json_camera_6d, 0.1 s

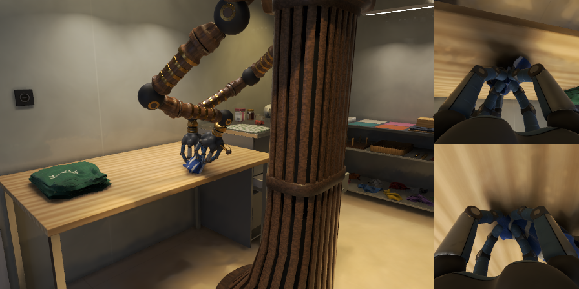R -142 104 1805, 0 98 22, -23 21 -95, 32, tips 0 -26 178, 26 0 177, 0 26 178, -26 0 177. L -77 87 1657, -41 78 47, 11 55 -83, 11, tips 0 15 173, 12 0 173, 0 -15 173, -14 1 173. Base. Camera 1319, 0 -98 -22
{"right": {"position": [-0.142, 0.104, 1.805], "rotation": [0.974, 0.052, -0.219, -0.225, 0.215, -0.950], "gripper": 0.032, "thumb": [0.000, -0.026, 0.178], "index": [0.026, 0.000, 0.177], "middle": [0.000, 0.026, 0.178], "ring": [-0.026, 0.000, 0.177]}, "left": {"position": [-0.077, 0.087, 1.657], "rotation": [0.904, 0.289, 0.314, 0.112, 0.551, -0.827], "gripper": 0.011, "thumb": [0.000, 0.015, 0.173], "index": [0.012, 0.000, 0.173], "middle": [0.000, -0.015, 0.173], "ring": [-0.014, 0.001, 0.173]}, "base": [0.000, 0.000, 0.000]}

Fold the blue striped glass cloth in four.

{"right": {"position": [-0.141, 0.109, 1.807], "rotation": [0.974, 0.051, -0.219, -0.225, 0.219, -0.949], "gripper": 0.000, "thumb": [0.000, 0.003, 0.159], "index": [-0.014, 0.000, 0.149], "middle": [0.000, -0.015, 0.149], "ring": [0.015, 0.000, 0.148]}, "left": {"position": [-0.077, 0.087, 1.658], "rotation": [0.904, 0.289, 0.314, 0.111, 0.551, -0.827], "gripper": 0.000, "thumb": [0.000, -0.005, 0.160], "index": [-0.018, 0.000, 0.149], "middle": [0.000, 0.015, 0.150], "ring": [0.016, 0.000, 0.149]}, "base": [0.000, 0.000, 0.000]}
